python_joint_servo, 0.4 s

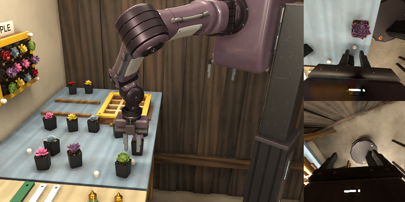R joints -29 6 10 141 24 -115 41, 276 -302 973, 0 -1 -100, -93 -36 0, 110. L joints 87 90 -128 121 -53 -20 -121, 267 372 870, 0 0 -100, -82 -57 0, 32. Torso joints 829. Base. Camera -311 974 1411, 58 -71 -40, -77 -64 2
right.servo_j([-0.502, 0.107, 0.170, 2.454, 0.422, -1.999, 0.714])
right.gripper.move(0.110)
left.servo_j([1.510, 1.568, -2.227, 2.114, -0.932, -0.344, -2.104])
left.gripper.move(0.032)
torso.move(0.829)
base.move(0.000, 0.000, 0.000)

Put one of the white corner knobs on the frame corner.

right.servo_j([-0.506, 0.106, 0.170, 2.456, 0.422, -1.998, 0.713])
left.servo_j([1.472, 1.528, -2.249, 2.078, -0.862, -0.352, -2.115])
